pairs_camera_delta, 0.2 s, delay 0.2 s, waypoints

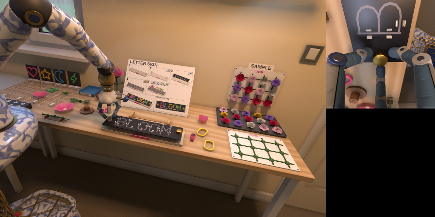R -270 42 901, -8 87 48, -68 30 -67, 32, tips 0 -24 146, 21 12 146, -20 12 146. Base. Camera 550, 8 -87 -48

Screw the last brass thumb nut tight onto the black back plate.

position x=+0 y=-1 z=+0 rotation rx=+0.0 ry=-0.1 rz=+0.0 grip=-1 thumb thumb_x=+0 thumb_y=+1 thumb_z=+0 index index_x=+0 index_y=-1 index_z=+0 middle middle_x=+1 middle_y=+0 middle_z=+0 | base forward=+0 left=+1 turn_left=+0.0
